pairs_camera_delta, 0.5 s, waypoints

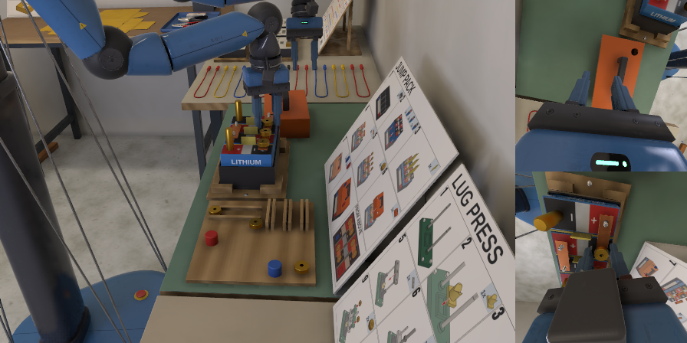R 22 -118 1091, 4 86 51, 97 -15 18, 33. L 127 -286 1279, 3 99 11, -100 2 4, 40. Base. Camera 570, -4 -86 -51

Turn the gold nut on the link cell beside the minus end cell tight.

R: position x=+0 y=+0 z=-1 grip=-21 | L: position x=+0 y=+0 z=+0 | base forward=+0 left=+0 turn_left=+0.0
